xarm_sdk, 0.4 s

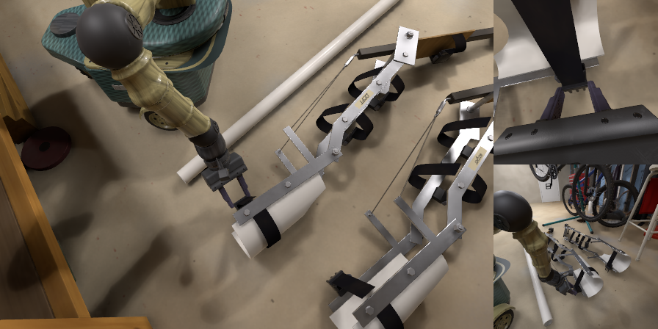R 284 -454 54, 36 -46 -81, -73 -68 6, 45. Camera 434 -731 871, -15 42 -89, 99 13 -11
arm.set_servo_cartesian([283.9, -453.9, 54.4, 175.9, -35.6, -44.8])
arm.set_gripper_position(347)

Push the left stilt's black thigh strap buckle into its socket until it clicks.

arm.set_servo_cartesian([277.5, -447.2, 62.1, 175.9, -35.6, -44.7])
arm.set_gripper_position(232)
